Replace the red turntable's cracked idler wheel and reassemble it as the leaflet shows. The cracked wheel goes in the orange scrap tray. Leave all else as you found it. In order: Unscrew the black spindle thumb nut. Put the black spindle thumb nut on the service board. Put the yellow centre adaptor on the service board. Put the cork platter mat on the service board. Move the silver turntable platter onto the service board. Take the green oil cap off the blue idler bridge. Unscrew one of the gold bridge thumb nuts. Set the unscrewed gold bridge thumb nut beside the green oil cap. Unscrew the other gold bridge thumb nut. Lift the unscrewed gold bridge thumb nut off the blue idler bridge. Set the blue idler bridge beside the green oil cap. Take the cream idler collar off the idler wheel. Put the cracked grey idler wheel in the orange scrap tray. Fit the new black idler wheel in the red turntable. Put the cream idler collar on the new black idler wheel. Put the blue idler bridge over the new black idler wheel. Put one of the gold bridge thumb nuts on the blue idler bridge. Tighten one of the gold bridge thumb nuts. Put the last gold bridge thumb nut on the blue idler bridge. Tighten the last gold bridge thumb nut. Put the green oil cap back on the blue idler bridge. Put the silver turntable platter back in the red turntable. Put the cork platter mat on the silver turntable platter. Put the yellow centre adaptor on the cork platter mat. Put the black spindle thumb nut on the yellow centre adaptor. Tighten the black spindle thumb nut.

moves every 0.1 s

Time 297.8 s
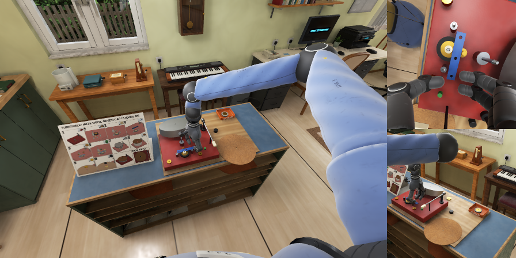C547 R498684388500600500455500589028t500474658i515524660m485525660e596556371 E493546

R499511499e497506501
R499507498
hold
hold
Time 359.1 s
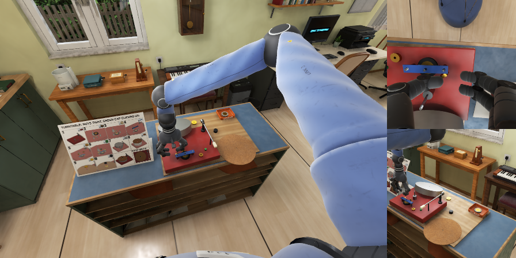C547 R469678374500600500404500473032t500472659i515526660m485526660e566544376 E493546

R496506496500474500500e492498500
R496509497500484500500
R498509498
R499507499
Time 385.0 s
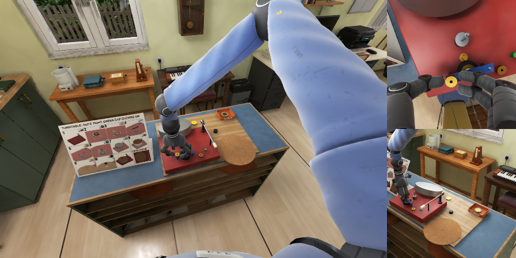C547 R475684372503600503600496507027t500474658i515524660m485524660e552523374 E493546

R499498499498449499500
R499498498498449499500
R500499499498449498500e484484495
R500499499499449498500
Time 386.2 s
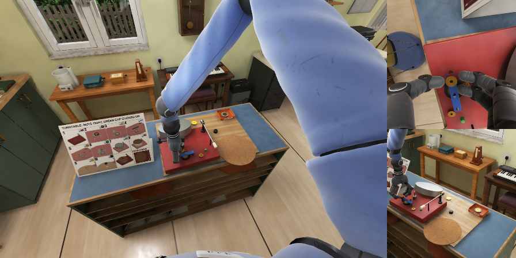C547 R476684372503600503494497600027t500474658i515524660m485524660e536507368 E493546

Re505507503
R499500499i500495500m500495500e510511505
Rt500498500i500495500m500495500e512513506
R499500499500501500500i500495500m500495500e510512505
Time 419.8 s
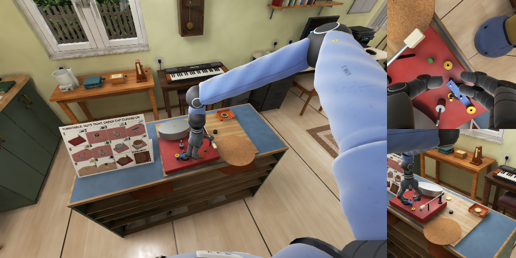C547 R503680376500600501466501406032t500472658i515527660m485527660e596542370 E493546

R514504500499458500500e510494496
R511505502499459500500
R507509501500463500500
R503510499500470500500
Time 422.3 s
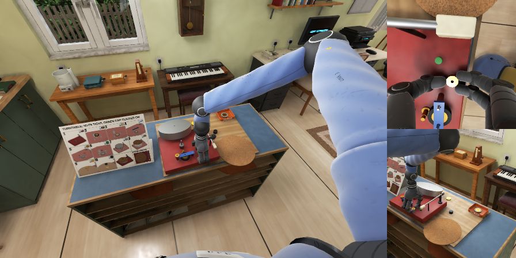C547 R508694377500600500531500405017t500478659i515518660m485517660e597547370 E493546

R500500498t500499500i500501500m500495500
Rm500499500
Rt500502499i500498499
R499499499t500505498i500496499m500499499
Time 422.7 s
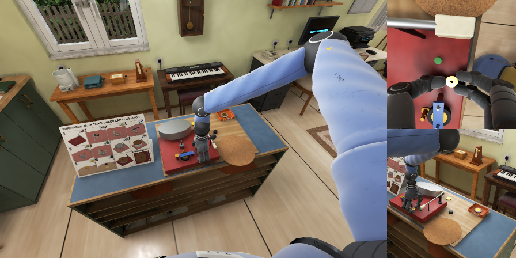C547 R508694377500600500531500405016t500478658i515518660m485516660e597547370 E493546

Rt500506498i500495499m500498499
Rt500504498
R499499499t500503499
hold
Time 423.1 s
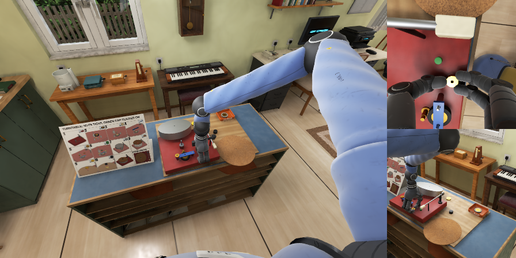C547 R508694377500600500531500405014t500479658i515517660m485516660e597547370 E493546

hold
R499495499
R499491499500499500500
R499481499500494500500
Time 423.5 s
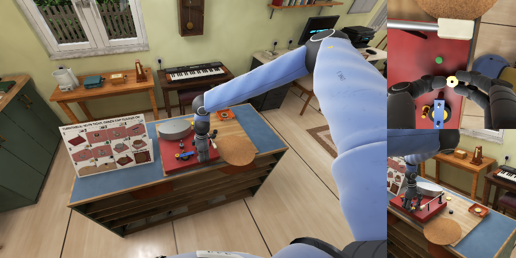C547 R508692377500600500533500405014t500479659i515517660m485516660e598546370 E493546

R499473499500487500500
R497471499500475500500
R495478499500463500500e494476499
R494487500500457499500t500504498i500496498m500497499e490481501
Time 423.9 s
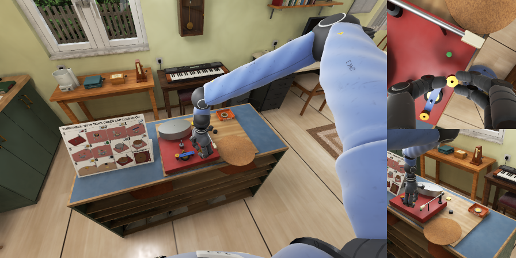C547 R507682377500600500569501427014t500479659i515517660m485516660e597537369 E493546

R494494500500456499500e497501501
R494498499499456500500i500495498e500508501
R495499499499456500500t500505498m500496499
R494498500500455500500m500496498
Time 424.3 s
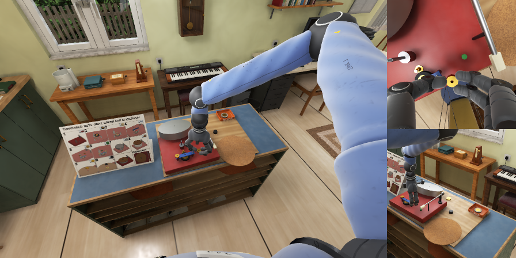C547 R505682377500600499599500484014t500479659i515517660m485515660e595536370 E493546

R492499499500456500500e496501501
R492498499500456500500e499508501
R494499499500456500500
R494498500500456500500
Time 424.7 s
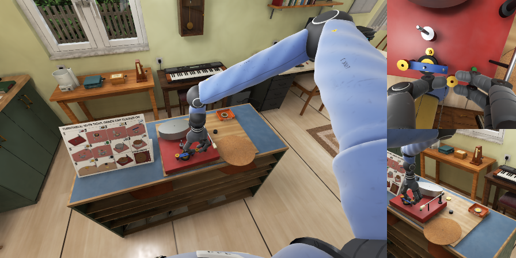C547 R502682377500600500588500547014t500479659i515517660m485515660e593536370 E493546

R493500499500456500500
R493499499500456500500
R495500500500457500500e488488501
R497501500500462500500
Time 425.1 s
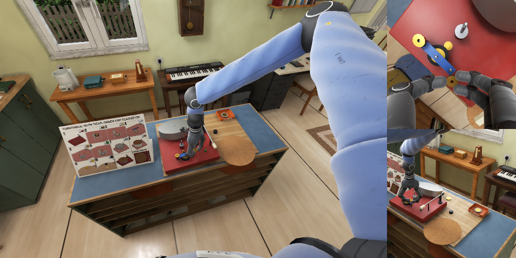C547 R500682378500600500543500590014t500479659i515517660m485515660e587531371 E493546

R498501499500470500500
R499501499500483500500
hold
Rt500504498m500498499
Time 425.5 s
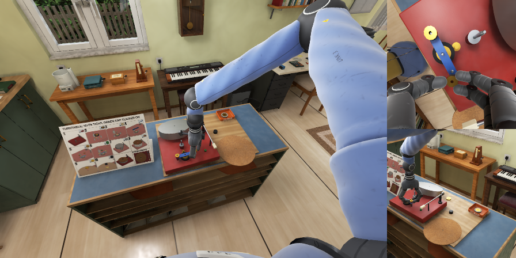C547 R500683378500600500523500597014t500479659i515517660m485515660e585529371 E493546

R499498499500500500500i500496498
hold
Rt500503499
hold
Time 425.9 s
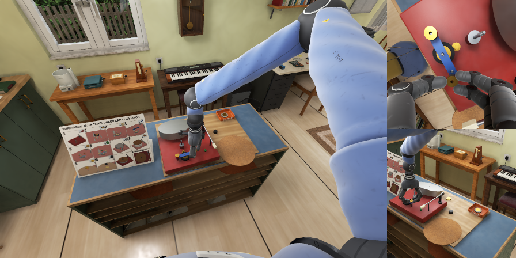C547 R500683378500600499523501597014t500479659i515516660m485515660e585529371 E493546

R495499499
R492500500
R490502501
R492502500
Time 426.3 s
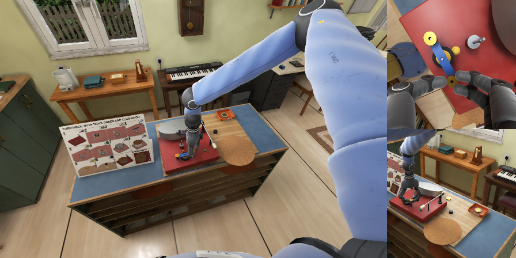C547 R497684378500600499523501597014t500479659i515516660m485515660e583530372 E493546

R495501499
hold
hold
hold
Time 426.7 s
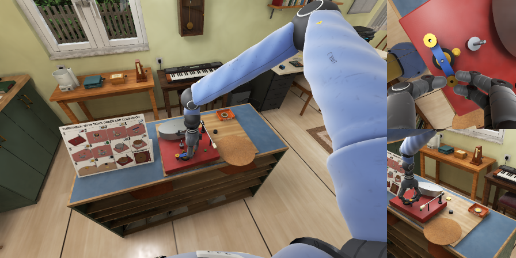C547 R496684378500600499523501597014t500479659i515516660m485515660e582530372 E493546

R499499499
R499500499
R499501499
R499502499
R499502499
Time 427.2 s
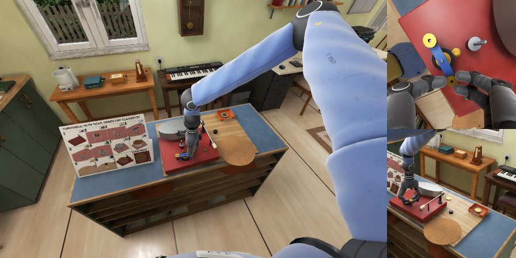C547 R496685378500600499523501597014t500479659i515516660m485515660e582531372 E493546

R499503499
hold
R499498499
Rt500504498
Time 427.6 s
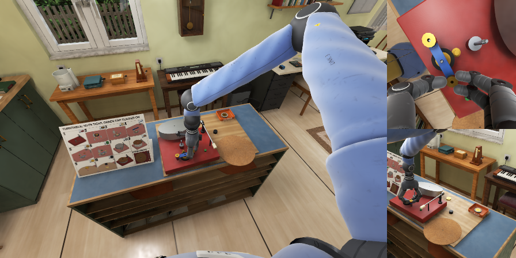C547 R496685378500600499523501597014t500479659i515516660m485515660e581532373 E493546

hold
hold
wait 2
R499499499501508500500
R498499499501518500500i500496498m500497499
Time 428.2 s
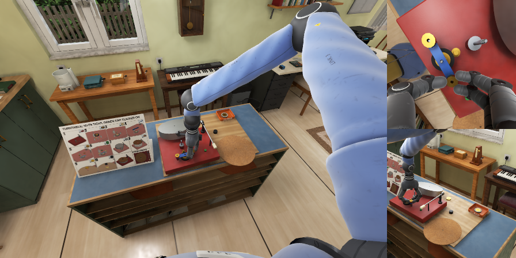C547 R497685378500600500527500596014t500479658i515516660m485515660e582532373 E493546

R498499499500533500500
R498499499500544500500t500505498i500495498m500496499
R498500499500550500500t500506498m500495498e510517500
R498500499500551500500i500494498
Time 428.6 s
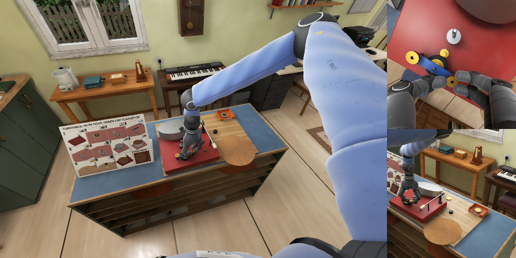C547 R496685378500600500575501566013t500480658i515516660m485515660e585537373 E493546

R498499500500551500500
R499499500501551499500i500494497
R499500500501552499500e508518500
R499500500500551500500
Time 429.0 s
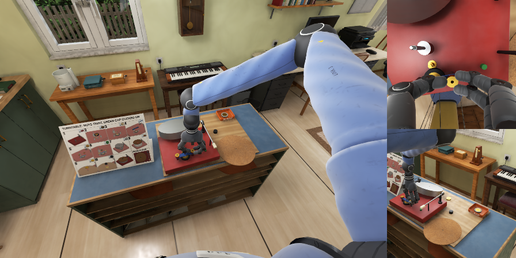C547 R496685379500600500600500497013t500480659i515516660m485515660e589544373 E493546

R499499500500551500500e508515499
R499500499500551500500
R499500500501550500500
R500500500501551500500
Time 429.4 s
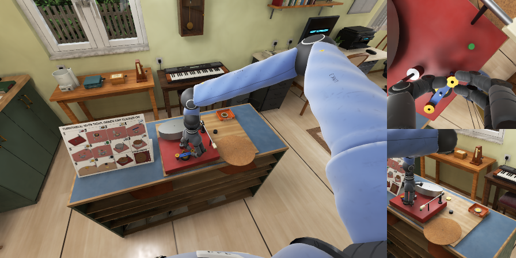C547 R496686379499600500572500430013t500480659i515516660m485515660e593551372 E493546

R500499499500551500500e506514499
R500500499500551500500
R500500499500550499500
R500499499500551500500e506514498
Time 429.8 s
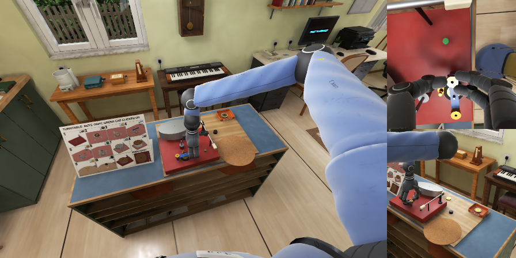C547 R496686379500600500515500401013t500480659i515516660m485515660e595558371 E493546

R500500499500551500500
R500499498500550500500
R500499498500549500500e504512498
R499500498500548500500
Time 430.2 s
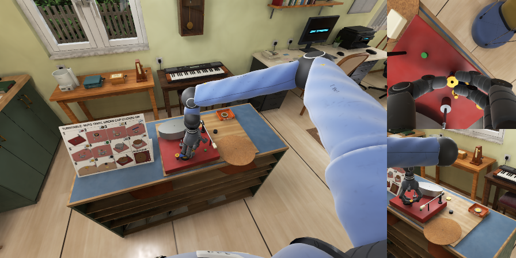C547 R496685379500600500437500423013t500480659i515516660m485515660e597562370 E493546

R499500498500549500500
R500499498500548500500
R499500498500549500500e503511498
R499499498500548499500
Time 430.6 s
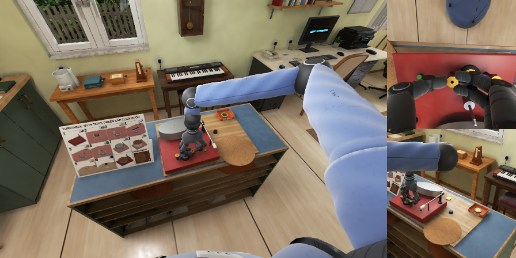C547 R497686379500600500401499483013t500480659i515516659m485515660e599567369 E493546

R499499497501548500500
R498500497501549500500
R499499498500549500500e502511498
R498499498500549500500
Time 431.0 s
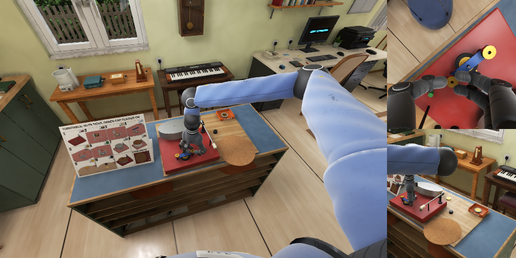C547 R497686379500600500415500552013t500480659i515516659m485515660e599572369 E493546

R498500497500548500500
R498500498501548500500e501510498
R498499498501548500500
R498499498500536500500
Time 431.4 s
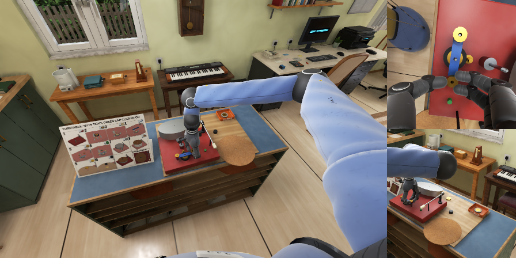C547 R496686378500600500461500592013t500480659i515516659m485515660e600575368 E493546

R498500498500517500500
hold
hold
R498498498500500500500e500494501
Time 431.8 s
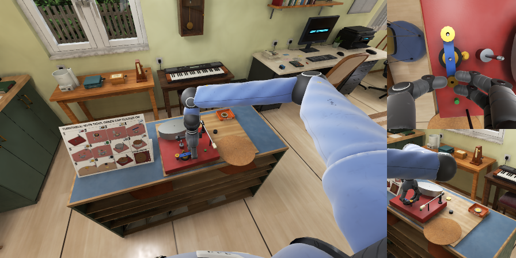C547 R496686378500600500484500599013t500480659i515516659m485515660e600577368 E493546

R498496498e499489502
Re501492501
hold
hold
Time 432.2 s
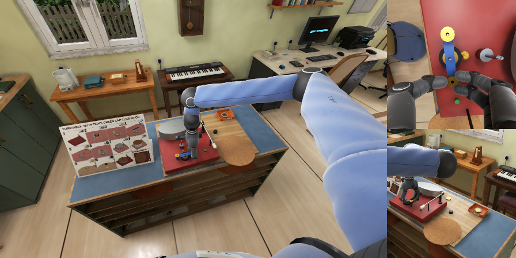C547 R496685378500600500485500599013t500480659i515516660m485515660e600574368 E493546

R499497500501498502500t500504498i500496499m500496498e507497498
R499497500501495504500t500501499i500499499m500498499e513490497
R499497500501487504500t500499500i500501500m500501500e509482499
R499498500501477502500t500498500i500502500m500502500
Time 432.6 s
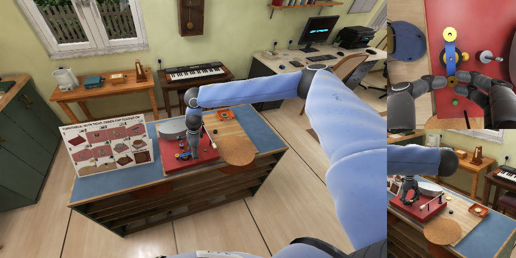C547 R496685379496600500476499597015t500479659i515517660m485515660e602570368 E493546

R498498500501464500500t500497500i500503500m500504500e501489501
R499499499502455500500t500497500i500504500m500505500
R500499499502452500500t500495500i500506500m500508500e500488501
R500499499502451499500m500505500
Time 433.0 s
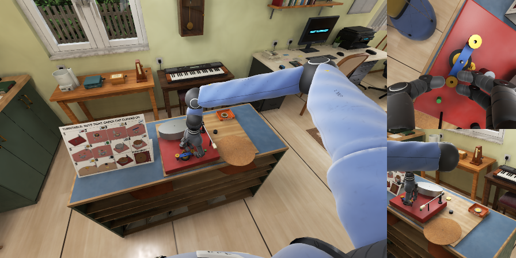C547 R496686379495600500425496566024t500475659i515521660m485521661e602565369 E493546

R499498499502451499500t500499500
R499498499502450500500t500501500e498490501
R499498499502451500500
R499499499502451499500
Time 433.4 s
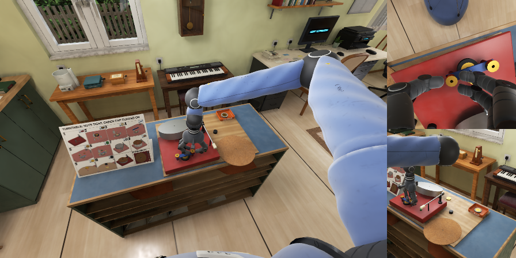C547 R496685379495600501400495500028t500474659i515524660m485524661e600560369 E493546

R499499498502451499500
R499498499502452500500e496488502
R499498499502454500500
R500499499502454499500e499495501
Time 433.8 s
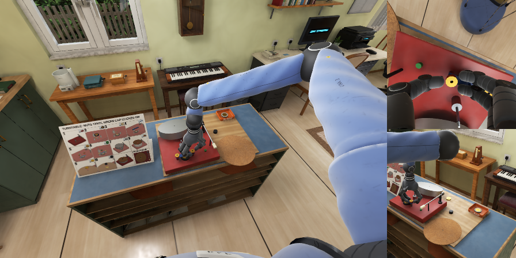C547 R496685379495600501424497435027t500474659i515524660m485524661e598554370 E493546

R500499499502453499500
R500499499501451499500
R499498499502451500500e495486501
R498498499502451500500
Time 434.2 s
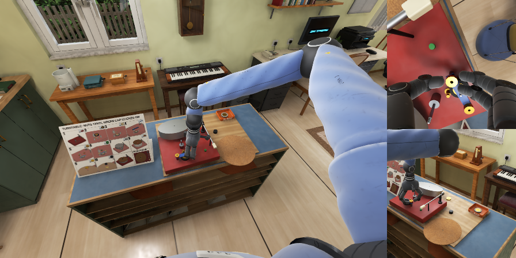C547 R496685379496600500476499403027t500474659i515524660m485524661e596551371 E493546

R499498499502452500500
R499499498502452500500
R500498499502451499500e495486501
R499499499502450499500
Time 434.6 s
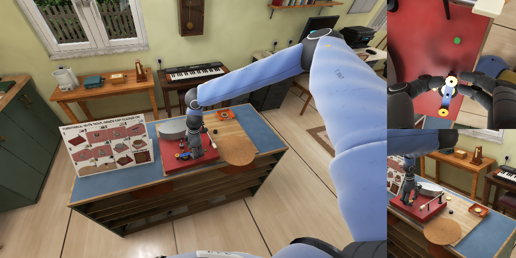C547 R496685379496600500554503416027t500474659i515524660m485524661e594545371 E493546

R499499499502451500500e491485501
R499499499502450500500
R499498499502449500500
R500498499502448500500e491486500
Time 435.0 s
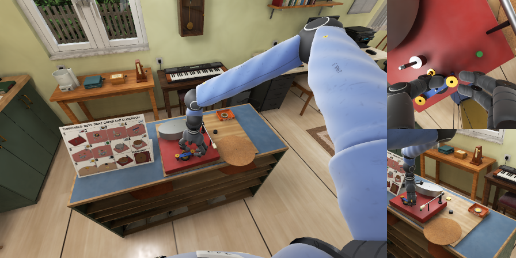C547 R496686379496600500596504473027t500474659i515524660m485524661e590539372 E493546

R500498499502448500500
R499498499502449500500
R499499498502448499500e489484500
R500499498502449499500
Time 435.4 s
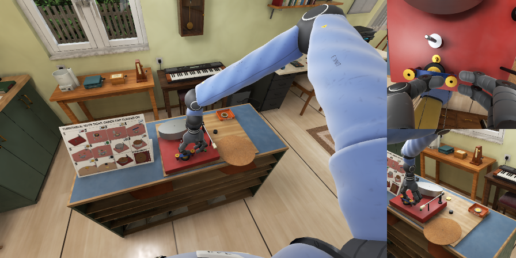C547 R496685379496600500592504538027t500474659i515524660m485524661e585531372 E493546

R499498499502449500500
R498498499502449500500e488485500
R500499499502449500500
R499499499502454500500
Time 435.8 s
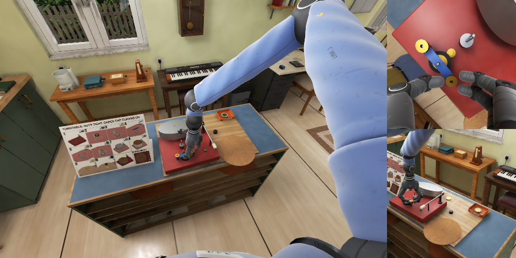C547 R496686379496600500532501595027t500474659i515524660m485524661e579525372 E493546

R499498499501471500500
hold
hold
Rt500502500i500499500m500499500
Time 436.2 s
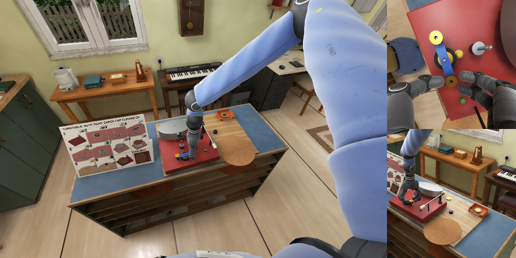C547 R497685379495600500507500600027t500474659i515524660m485524661e578522371 E493546

R499500499t500506500i500495500m500494500
hold
R499500499t500501500i500495500m500494500
Rt500498499i500495499m500494499
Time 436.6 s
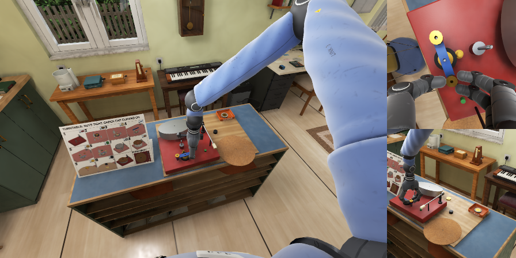C547 R496686379495600500507500600018t500478659i515519660m485518661e578523372 E493546

R500500499500502500500i500495499m500494499e498501500
R500500499500507500500i500495500m500495500
R499499499500523500500i500495500m500499500
R499499498499540500500t500504499i500499499m500499499
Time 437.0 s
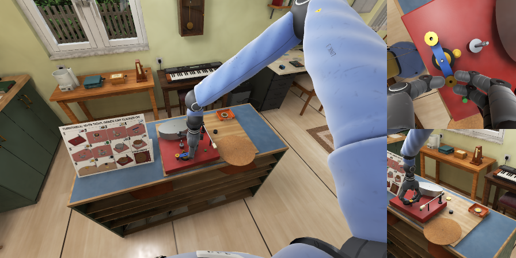C547 R497686379495600501522501597016t500475659i515514660m485514661e579523371 E493546

R499499498498549500500t500507497i500499498m500497497
R500499498498551500500t500508496i500497497m500494496e514519501
R500499498498551500500t500507497m500494497
R499499499498550500500t500507498i500494498m500493498
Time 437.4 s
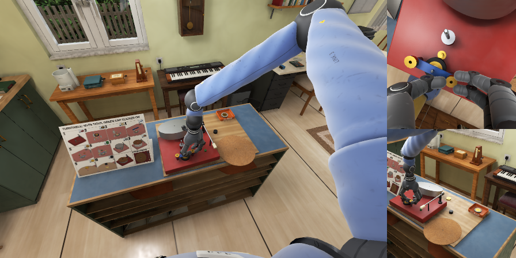C547 R496686379496600500576503565013t500478657i515514659m485514659e584530372 E493546

R499499499498551500500e514517500
R500498499499552500500i500495498
R499499499499551500500t500507497m500493497
R499499499498550500500e510518500
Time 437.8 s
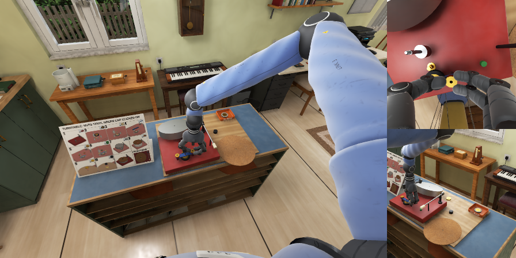C547 R497685379496600500599504486012t500478658i515513659m485513660e589538372 E493546

R499499499498550500500
R499500499499550500500
R499499499499551500500e509517499
R499499499498551500500
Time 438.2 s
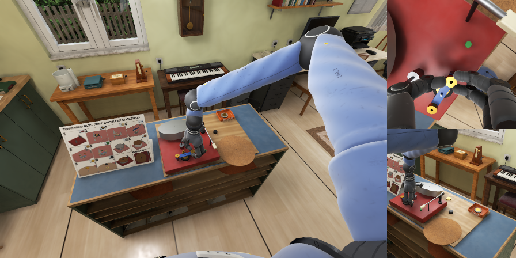C547 R496686379496600501564503423012t500478658i515513659m485514660e593545371 E493546

R499499499498551501500e508516498
R499499499498551501500
R499499499498551500500
R499499499498551500500
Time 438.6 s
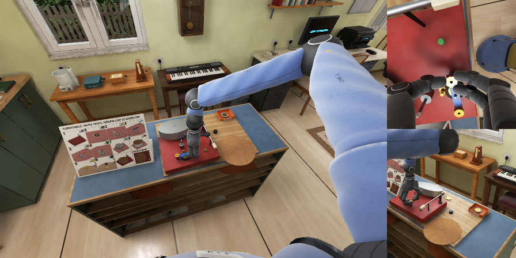C547 R496685379495600500494500400012t500479658i515513659m485514661e597551371 E493546

R499499499498550500500e505514499
R499499499498551500500
R499499499498552500500e506514498
R500499499498551500500
